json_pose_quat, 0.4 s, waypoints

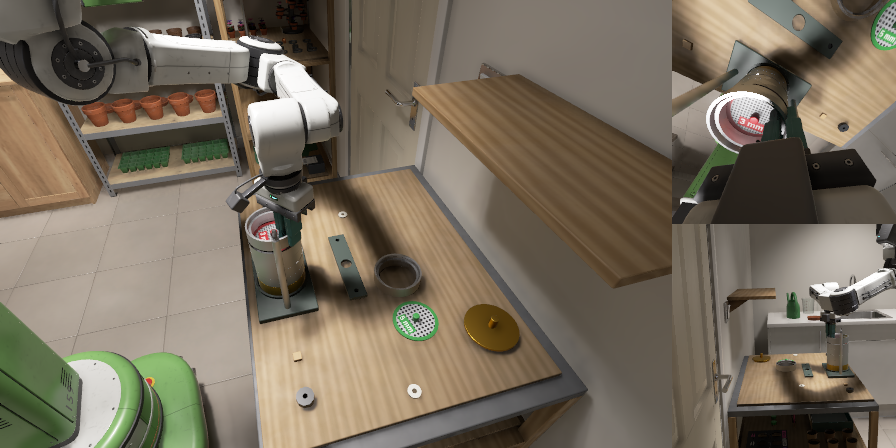R 586 -163 183, 0 0 -100, 50 -87 0, 11. Base. Camera 467 -651 658, 30 68 -67, 91 -42 -2
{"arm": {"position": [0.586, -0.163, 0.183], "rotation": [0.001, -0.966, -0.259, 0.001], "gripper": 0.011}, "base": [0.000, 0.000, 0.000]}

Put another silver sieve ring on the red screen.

{"arm": {"position": [0.586, -0.163, 0.177], "rotation": [0.002, -0.966, -0.259, 0.001], "gripper": 0.030}}
